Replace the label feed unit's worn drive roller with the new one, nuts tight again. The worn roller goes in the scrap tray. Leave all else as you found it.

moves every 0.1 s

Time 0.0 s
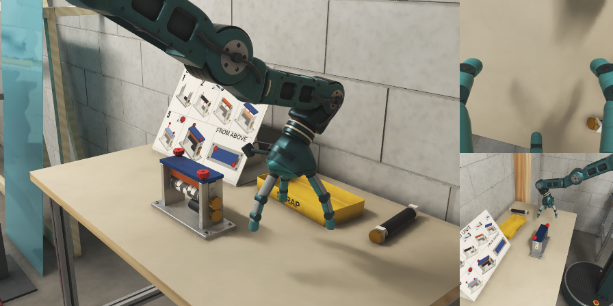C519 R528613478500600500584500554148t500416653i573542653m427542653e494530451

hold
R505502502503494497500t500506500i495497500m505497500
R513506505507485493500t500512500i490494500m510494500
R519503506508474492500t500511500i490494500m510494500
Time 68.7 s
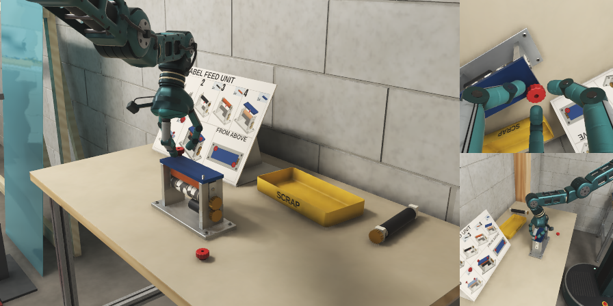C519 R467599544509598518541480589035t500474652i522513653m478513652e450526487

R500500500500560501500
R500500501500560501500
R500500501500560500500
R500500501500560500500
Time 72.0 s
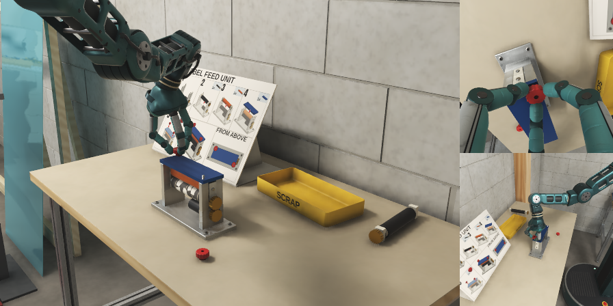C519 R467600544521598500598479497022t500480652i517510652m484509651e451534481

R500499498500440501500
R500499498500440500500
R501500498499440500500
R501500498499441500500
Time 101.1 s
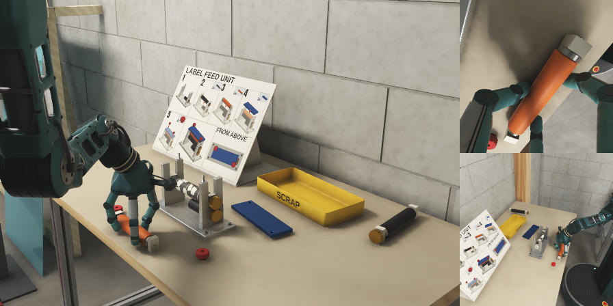C519 R447633501499600500423499436061t500480654i542524653m459524653e429567425

Rt500497499i507504500
Rt500497499i507504500m493504500
Rt500496499
Rt500495500i503502500
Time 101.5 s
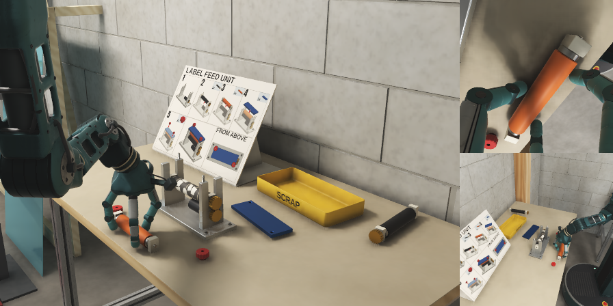C519 R447633501499600500423499436075t500476653i550529653m451528653e429567425

Rt500495500
Rt500497500
hold
hold
R500489500m500500499
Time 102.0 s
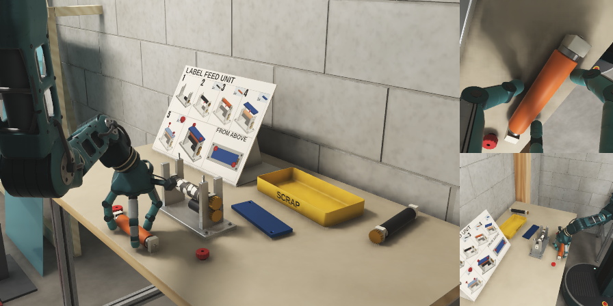C519 R447633501499600500423499436079t500472653i550529653m450529653e429567425

R501478500t500501500
R503471502
R507468506500500499500
R514461512
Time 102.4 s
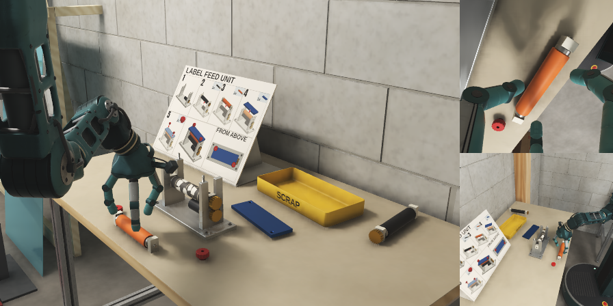C519 R448622502500600500423500437078t500473653i550529653m450529652e429567425

R520455517501500499500
R526451522
R529452525500500499500
R536462531500500499500
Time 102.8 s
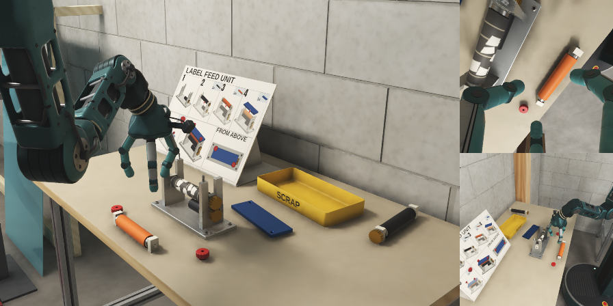C519 R458602511501600501423502437078t500473653i550529653m450529652e432565437

R541477534
R541494533499500501500
R535509527499499501500
R520523516
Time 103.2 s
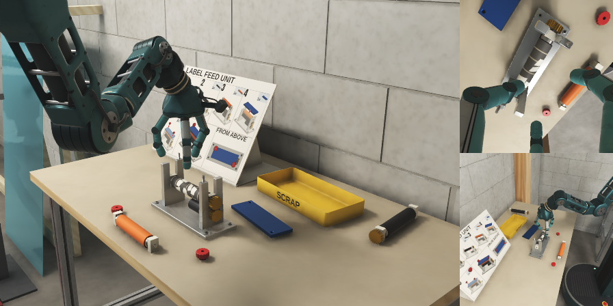C519 R473597523500600500423500436078t500473653i550529653m450529652e441558453

R506533505
R499539499
R498538499
R499532500
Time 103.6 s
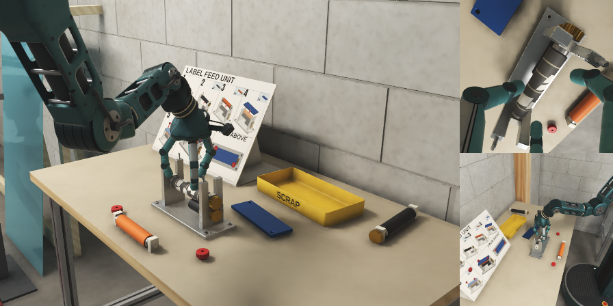C519 R476612526500600500423500436078t500473653i550529653m450529652e441559453

R500525500
R500514500
hold
hold
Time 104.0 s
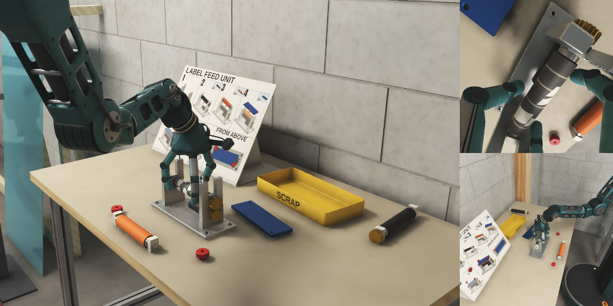C519 R477619526500600500423500436078t500473653i550529653m450529652e441559452

hold
Rt500504501i493496500m507496500
hold
Ri493496500
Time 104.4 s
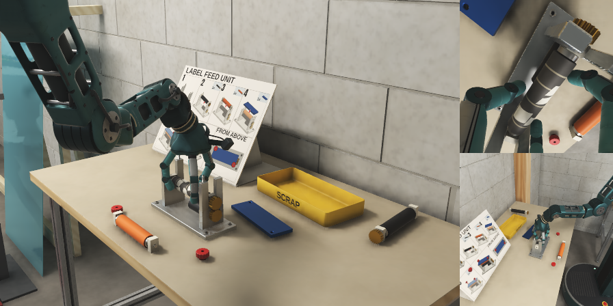C519 R476619526500600500423500436069t500476654i545526653m455526652e441559452

Rt500504501i494497500m505497500
Rt500504500i495497500m505497500
Rt500505500i494497500
Rt500506499i494496499
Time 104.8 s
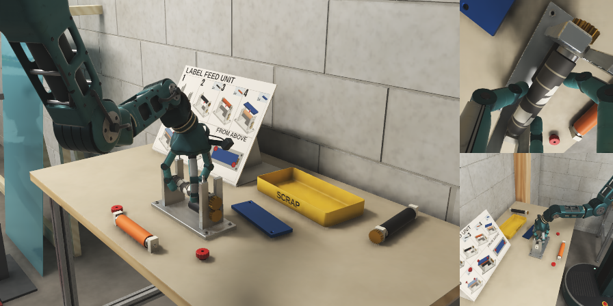C519 R476619526500600500423500436059t500480654i540523653m460523652e441559452

Rt500506499i493496499m504498500
Rt500507498m505497500
Rt500508497
Rt500509497
Rt500510496m505497500
Rt500511496
R499498499501500499500
R499494499503500498500
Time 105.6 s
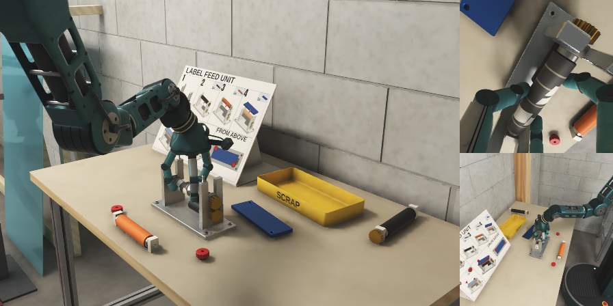C519 R476619526501600501423502436057t500481655i540523653m461523653e440559452

R499486499
R500478500
R500470500
R500463500
